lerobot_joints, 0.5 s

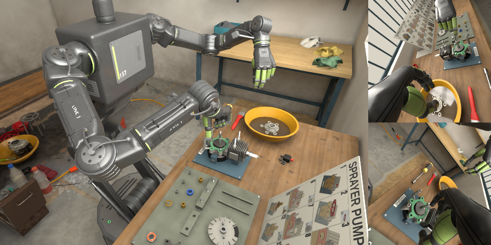R joints 63 30 -62 103 83 -73 -34, 442 -16 969, 13 -1 -99, -10 99 -2, 39, tips 16 10 117, 16 83 118, 6 44 75, -10 40 66, -21 39 60. L joints 49 52 -25 95 87 -88 -33, 493 282 1032, 2 -1 -100, -48 87 -2, 26, tips 15 -26 124, 23 -67 125, 6 -67 125, -10 -40 66, -21 -39 60. Torso joints 449. Base. Camera 662 -599 1476, -40 69 -60, 87 49 -2
{"right_j1.pos": 63.3, "right_j2.pos": 30.1, "right_j3.pos": -62.3, "right_j4.pos": 102.6, "right_j5.pos": 82.8, "right_j6.pos": -73.2, "right_j7.pos": -34.5, "right_grip.pos": 40, "right_thumb_x.pos": 15.7, "right_thumb_y.pos": 9.6, "right_thumb_z.pos": 117.2, "right_index_x.pos": 15.5, "right_index_y.pos": 82.7, "right_index_z.pos": 117.7, "right_middle_x.pos": 5.9, "right_middle_y.pos": 43.8, "right_middle_z.pos": 74.6, "right_ring_x.pos": -9.8, "right_ring_y.pos": 40.2, "right_ring_z.pos": 66.2, "right_little_x.pos": -21.4, "right_little_y.pos": 39.4, "right_little_z.pos": 59.6, "left_j1.pos": 49.0, "left_j2.pos": 51.8, "left_j3.pos": -25.0, "left_j4.pos": 95.4, "left_j5.pos": 87.3, "left_j6.pos": -88.5, "left_j7.pos": -32.8, "left_grip.pos": 27, "left_thumb_x.pos": 15.3, "left_thumb_y.pos": -26.2, "left_thumb_z.pos": 124.1, "left_index_x.pos": 23.3, "left_index_y.pos": -67.3, "left_index_z.pos": 124.9, "left_middle_x.pos": 6.3, "left_middle_y.pos": -67.2, "left_middle_z.pos": 125.1, "left_ring_x.pos": -10.2, "left_ring_y.pos": -39.9, "left_ring_z.pos": 66.0, "left_little_x.pos": -21.2, "left_little_y.pos": -39.5, "left_little_z.pos": 59.6, "t1.pos": 448.9, "forward.pos": 0.0, "left.pos": 0.0, "turn_left.pos": 0.0}

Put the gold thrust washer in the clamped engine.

{"right_j1.pos": 59.0, "right_j2.pos": 45.5, "right_j3.pos": -58.0, "right_j4.pos": 103.2, "right_j5.pos": 98.9, "right_j6.pos": -79.7, "right_j7.pos": -57.5, "right_grip.pos": 21, "right_thumb_x.pos": 16.6, "right_thumb_y.pos": 21.9, "right_thumb_z.pos": 106.1, "right_index_x.pos": 16.8, "right_index_y.pos": 71.5, "right_index_z.pos": 107.2, "right_middle_x.pos": 5.9, "right_middle_y.pos": 43.8, "right_middle_z.pos": 73.6, "right_ring_x.pos": -9.8, "right_ring_y.pos": 40.2, "right_ring_z.pos": 65.9, "right_little_x.pos": -21.2, "right_little_y.pos": 39.0, "right_little_z.pos": 59.3, "left_j1.pos": 49.0, "left_j2.pos": 51.8, "left_j3.pos": -25.0, "left_j4.pos": 95.3, "left_j5.pos": 87.3, "left_j6.pos": -88.4, "left_j7.pos": -32.9, "left_grip.pos": 27, "left_thumb_x.pos": 15.2, "left_thumb_y.pos": -25.7, "left_thumb_z.pos": 124.6, "left_index_x.pos": 23.3, "left_index_y.pos": -67.5, "left_index_z.pos": 124.9, "left_middle_x.pos": 6.3, "left_middle_y.pos": -67.8, "left_middle_z.pos": 125.1, "left_ring_x.pos": -10.3, "left_ring_y.pos": -40.1, "left_ring_z.pos": 65.2, "left_little_x.pos": -20.9, "left_little_y.pos": -39.5, "left_little_z.pos": 59.8, "t1.pos": 449.0, "forward.pos": 0.0, "left.pos": 0.0, "turn_left.pos": 0.0}
